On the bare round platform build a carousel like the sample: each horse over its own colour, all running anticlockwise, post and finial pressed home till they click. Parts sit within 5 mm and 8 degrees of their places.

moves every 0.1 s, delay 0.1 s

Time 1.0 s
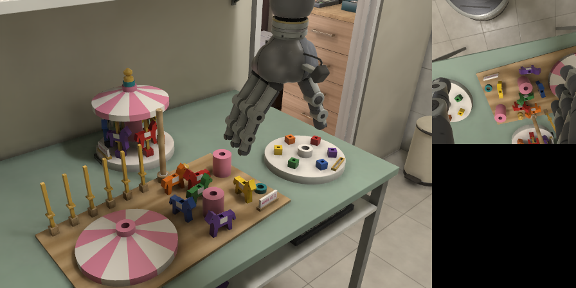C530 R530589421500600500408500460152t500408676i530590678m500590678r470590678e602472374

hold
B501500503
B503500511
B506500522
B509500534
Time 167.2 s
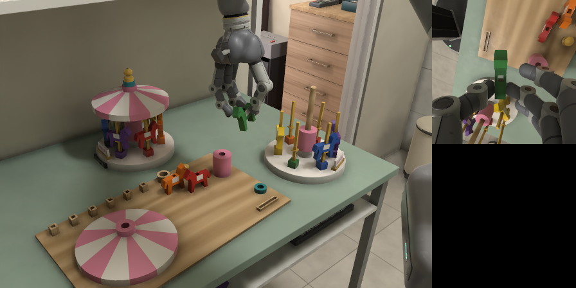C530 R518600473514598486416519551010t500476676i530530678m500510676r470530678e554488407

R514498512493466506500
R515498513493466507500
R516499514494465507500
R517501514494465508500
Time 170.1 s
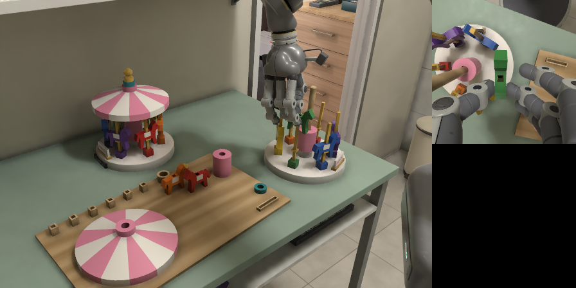C530 R548613486517598486441498419010t500477676i530530678m500510676r470530678e571489422

R500528500
R500528500
R500526500
R500523500
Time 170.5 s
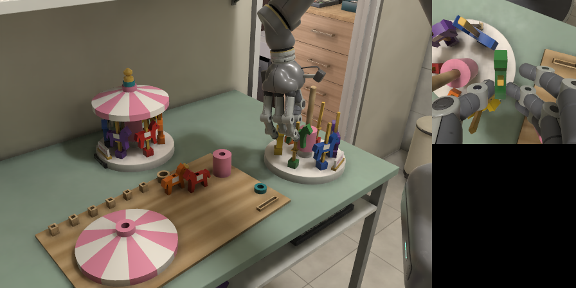C530 R548624486517598486441498420010t500477676i530530678m500510676r470530678e569494427

R500516500
R500509500
R500503500
R500501500
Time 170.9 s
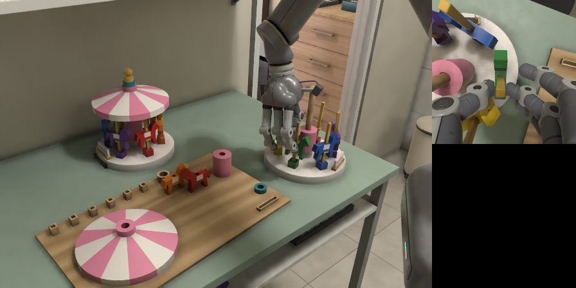C530 R548632486517598486441498419010t500477676i530530678m500510676r470530678e568498430

hold
hold
Rt500501500m500493498
Rt500501500m500498499
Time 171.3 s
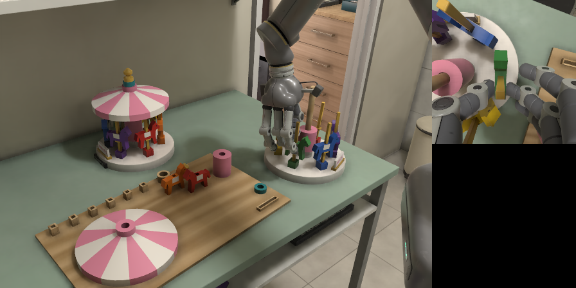C530 R548632486517598486441499419010t500477676i530530678m500510676r470530678e568498430

R500500500500499500500t500499500i500501500m500501500r500501500
Rt500499500i500503500m500502500r500503500
Rt500497500i500504500m500503500r500504500
R499499500t500496500i500505500m500504500r500505500
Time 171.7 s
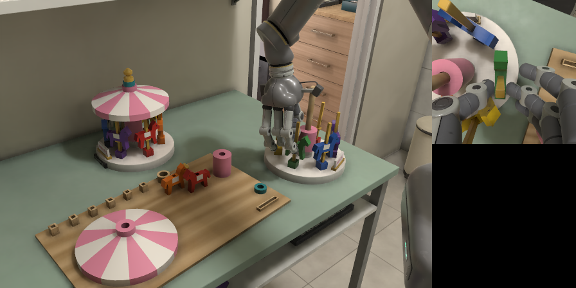C530 R548632486517598486441499419014t500475677i530531678m500512676r470530678e568498430

R499494501500501500500t500494499i500502500m500514501r500502500
R498487502i500499500m500514501r500499500
R497479503t500497499i500496500m500511501r500496500
R495474503i500495500r500495500
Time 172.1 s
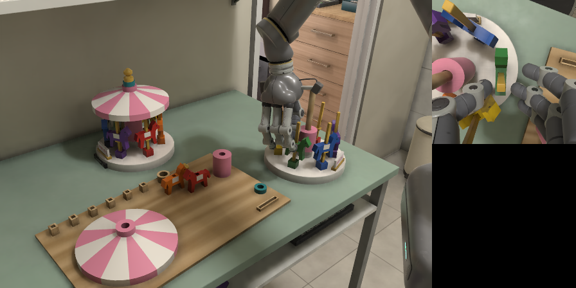C530 R548629487517598486441499419030t500470676i530534678m500523677r470534678e568497429

R495472504
R495472504m500502501
R495473503500503500500
R494474502501507499500
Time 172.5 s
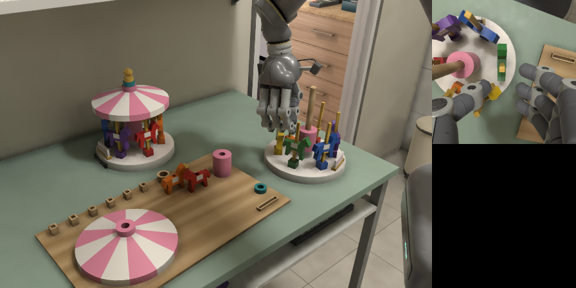C530 R545617488516598486441499419036t500469676i530530678m500528678r470529678e569493425

R489478500503517498500
R484482496504528497500
R482488493504533496500
R482492493505535496500
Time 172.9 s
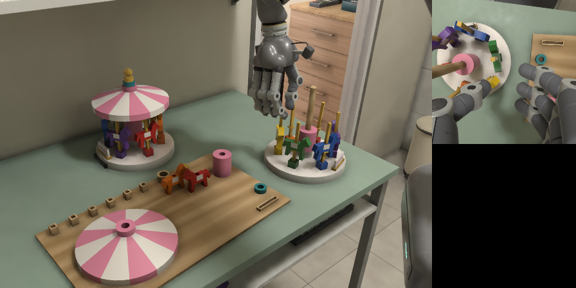C530 R541607488515598486422503438037t500469676i530529678m500529678r470529678e568490421

R483496493505535496500
R484498493504535496500
R485499493504535496500e485502491
R486500494505534496500
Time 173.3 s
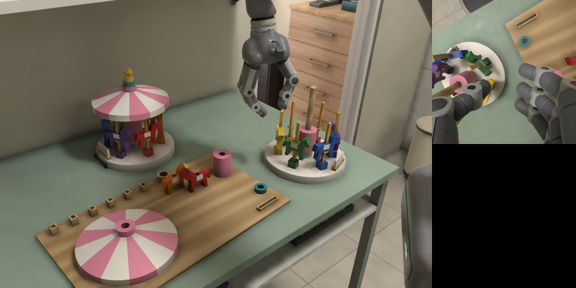C530 R533605485514598485401512487037t500469676i530529678m500529678r470529678e562490417

R487501494505535496500
R488502494504535496500
R487503494503535496500
R487504495504535496500
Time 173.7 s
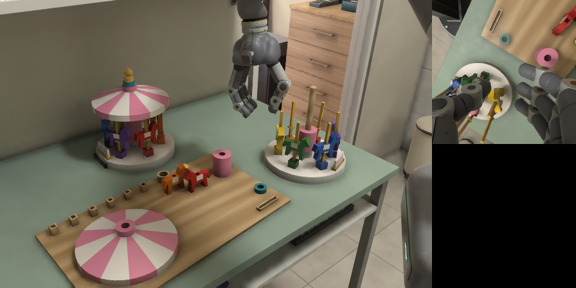C530 R527605482512598485410517541037t500469676i530529678m500529678r470529678e556491414

R488504495504535496500
R489504495504535496500
R489505495503535496500
R489505495503535496500
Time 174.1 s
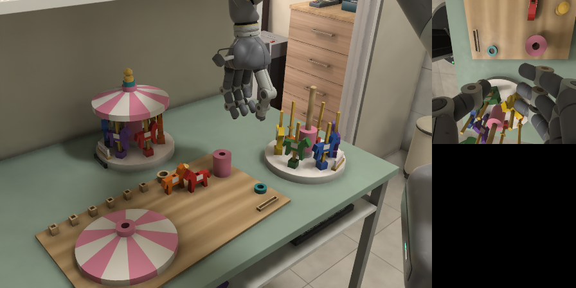C530 R521607480510598485446518582037t500469676i530529678m500529678r470529678e550493411

R489505496503534496500
R490506495503534496500
R490507495503535496500
R490506496503535496500
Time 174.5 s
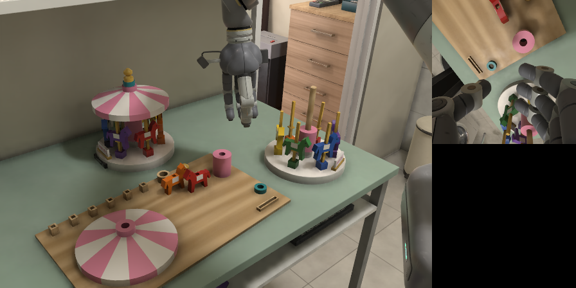C530 R516610478508598484498516599037t500469676i530529678m500529678r470529678e544495408

R490507496503535496500
R490508496502535496500
R490508496502535496500
R491508496502535496500
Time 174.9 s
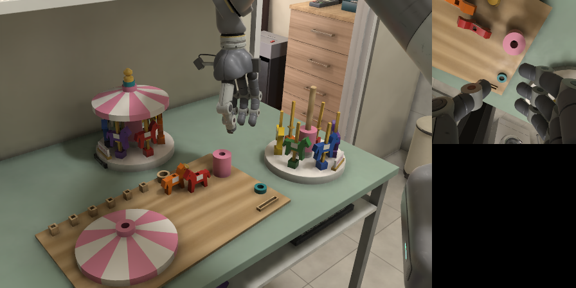C530 R512613476506599484550511586037t500469676i530529678m500529678r470529678e538499405

R491508495502535495500e482512490
R490509495502535495500e481513490
R490509496502535496500e483513491
R491510496501535496500
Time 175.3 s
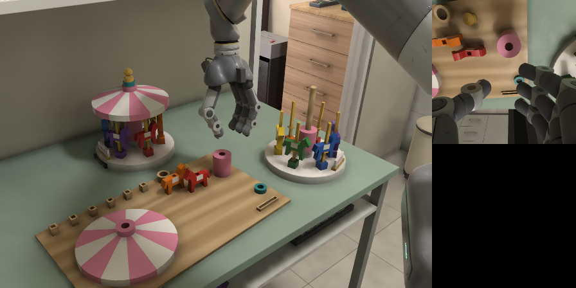C530 R507617474505599484588503547037t500469676i530529678m500529678r470529678e530504401

R490511496501535496500
R490511496501535496500
R490512495501535495500
R490513495501535495500
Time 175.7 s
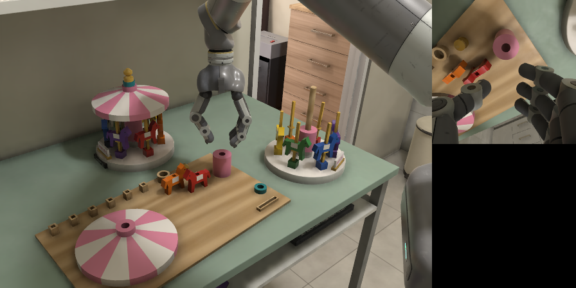C530 R503621472502599484600497494037t500469676i530529678m500529678r470529678e523510397

R488515496500534496500
R488516495500534496500
R489517495500531496500
R490516496500525497500
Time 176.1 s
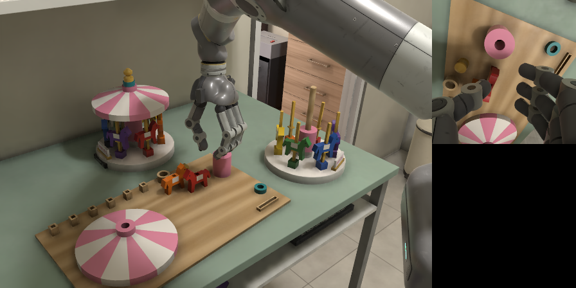C530 R498628470501599483582490444037t500469676i530529678m500529678r470529678e516519393

R493512497500517498500
R497508499500510499500
R499504499
R500501499501501500500
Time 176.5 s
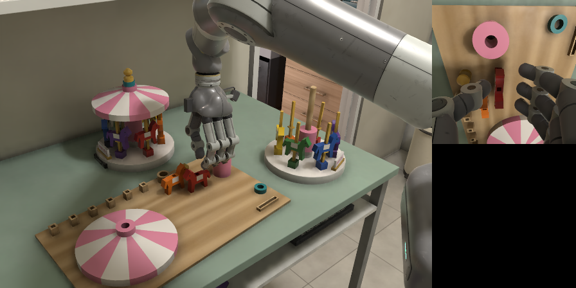C530 R495633469499599483562487423037t500469676i530529678m500529678r470529678e512526391

R500500500
hold
R499501500m500499500
R497506497t500504499i500498499m500498499r500498499
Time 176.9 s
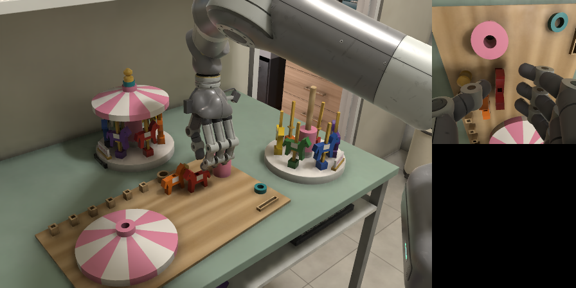C530 R495634469499599484561488422037t500469676i530529678m500529678r470529678e512526391

R494512495t500502500i500498500m500498500r500498500
R491518493t500504499i500497499m500498499
R490520492t500508498i500495499m500496499r500496499
R492517494t500500501i500500501m500500501r500499500
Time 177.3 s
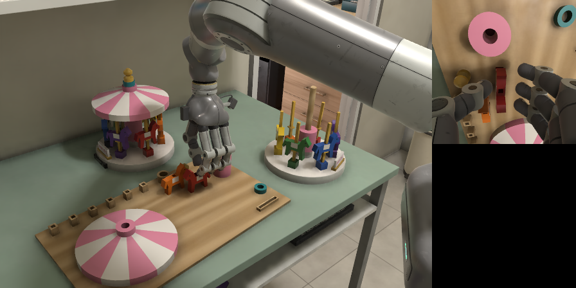C530 R492639467499599484561487422033t500471675i530528678m500527678r470528678e510529390

R495510496500500500500t500498501i500501501m500501501r500501500
R498505498
hold
hold
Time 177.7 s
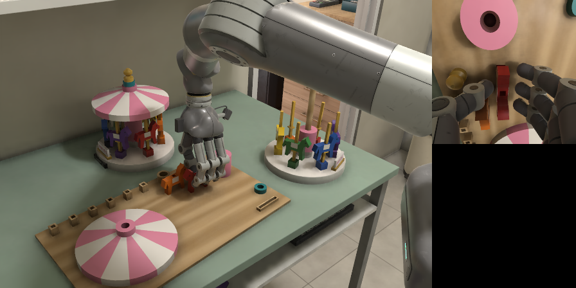C530 R489644465500599484561487422032t500472676i530527678m500527678r470527678e509533389

hold
Rt500508500m500494500
hold
Rm500493500
Rm500493499
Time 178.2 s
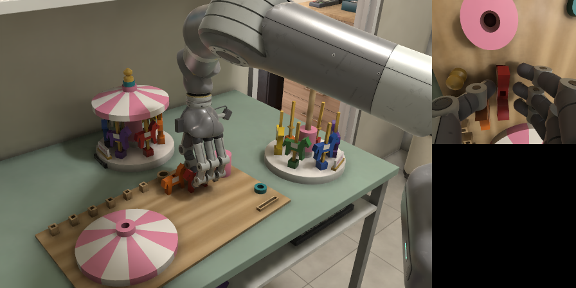C530 R489644465500599484561487422022t500477676i530527678m500522678r470527678e509533389

Rm500493499
Rm500492498
Rm500493498
Rt500501500m500492498
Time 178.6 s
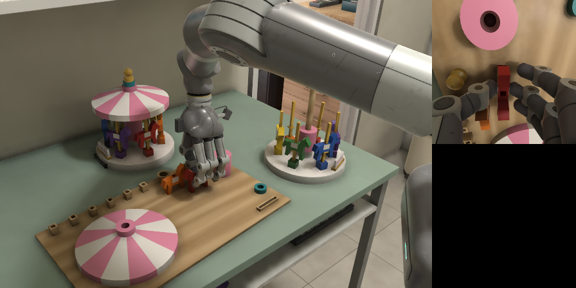C530 R489644465500599484561487422013t500479676i530527678m500515677r470527678e509532389

Rt500502500
Rt500503500
Rt500504499
Rt500506498
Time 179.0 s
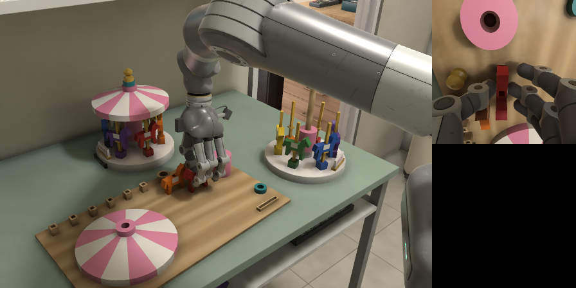C530 R489644465499599484561487422012t500478677i530527678m500513677r470527678e509532389

Rt500507498
R500500500
R500498500
R500493500
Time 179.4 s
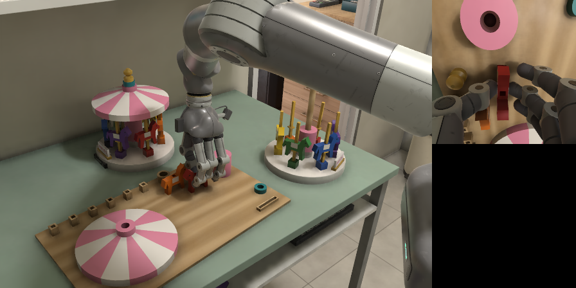C530 R489644465500599484561487422011t500479676i530527678m500514678r470527678e509532389

R500487500
R501482500500499500500
R502477501500496501500
R508470504500488502500
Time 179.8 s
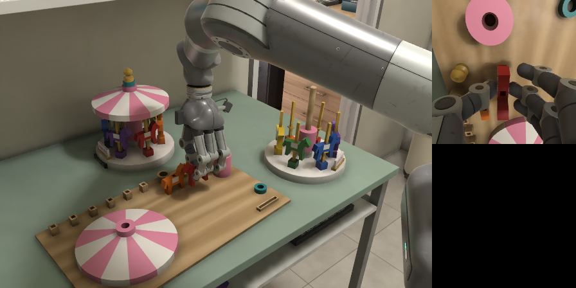C530 R490637465499599484563488423011t500480676i530527678m500515678r470527678e510529388

R515466508500479503500
R519465511501472505500
R521466512501468506500
R521469511501466506500
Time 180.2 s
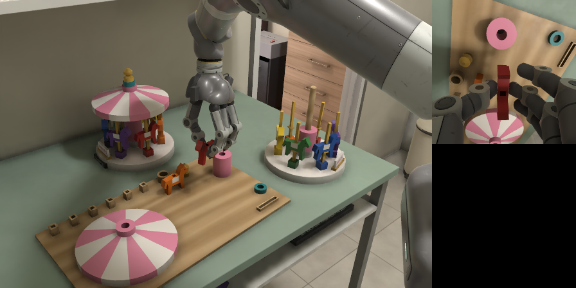C530 R496623469498599485586494449011t500480676i530527678m500515678r470527678e517517390

R521472511501465506500
R520476511501465506500
R518477511501465506500e522479510
R518479511502465506500
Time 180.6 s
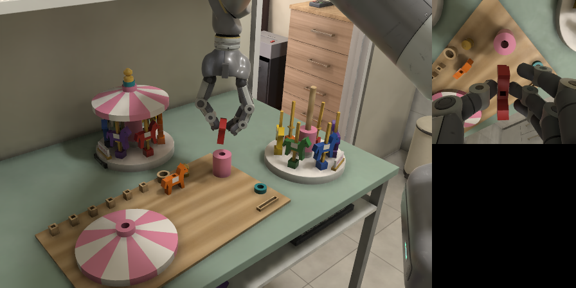C530 R506611474497599486600503501011t500480676i530527678m500515678r470528678e528503395

R518481511502465506500
R518482511502466506500
R518483512502466505500
R518484511502465505500
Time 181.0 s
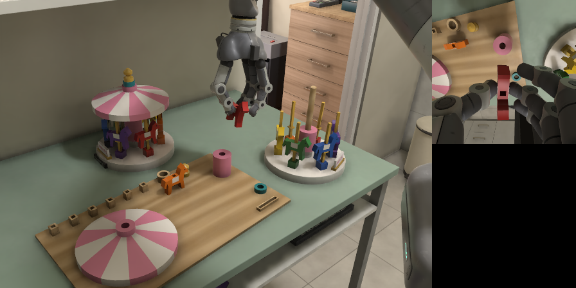C530 R514602479495599487584511552011t500480676i530527678m500515678r470528678e539495400

R518484511503465506500
R518485511503465506500
R518486511503465505500
R518487512503465505500
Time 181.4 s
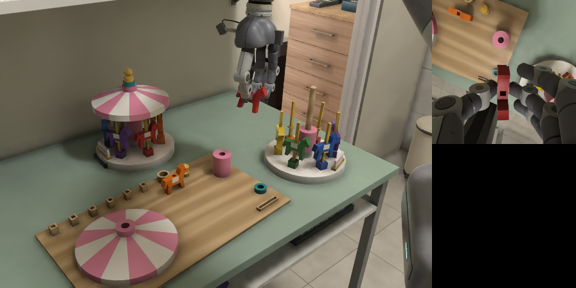C530 R522595484493599488544514589011t500480676i530527678m500515678r470528678e549489404

R518488513503466505500
R519488513503466505500
R519489513504465505500
R519490513504465505500
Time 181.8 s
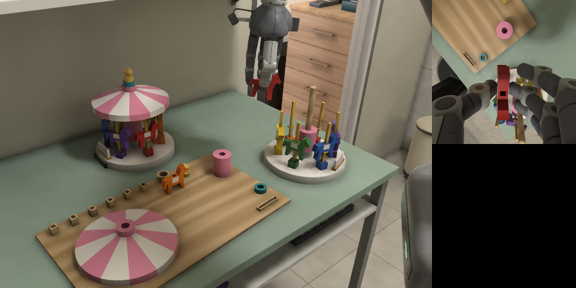C530 R530590490491599489491510599011t500480676i530527678m500515678r470528678e558486408

R518490513504465504500
R519491514504465504500
R519492514504465504500
R520493515505465504500
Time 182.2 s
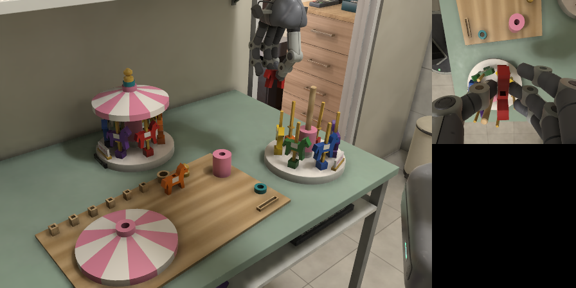C530 R538586496490599490440502580011t500480676i530527678m500515678r470528678e566484411

R521493515505465504500
R521494515504465504500
R521496516505465504500
R522498518505465504500
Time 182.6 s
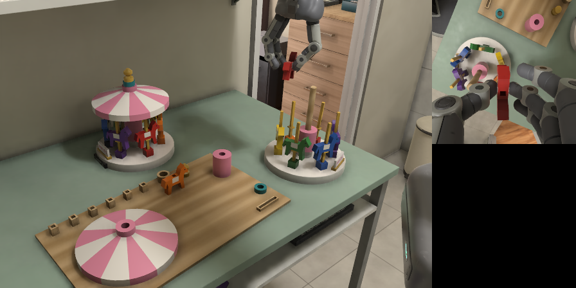C530 R547583503489599492407492537011t500480676i530527678m500515678r470528678e573484415

R523500518505465504500
R523503519506465504500
R524506520506465503500
R524511520506466503500
